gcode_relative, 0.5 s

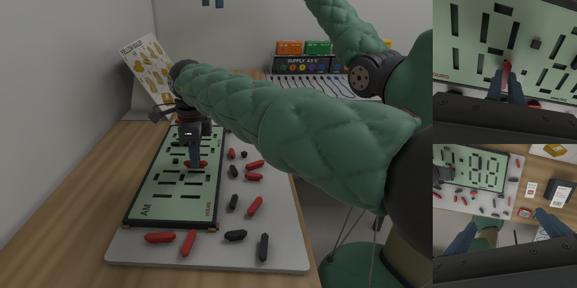R 556 -419 408, 0 0 -100, 0 -100 0, 110. L 696 -174 64, -1 0 -100, -40 -92 1, 13. Camera 832 403 450, -28 -82 -50, -94 33 -3

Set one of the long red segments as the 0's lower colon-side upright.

T1 G91 G1 X-0.1 Y0.1 Z0.1
T2 G91 G1 X0.1 Y1.2 Z-9.3 A0.3 B-0.4 C-0.2 S0.0
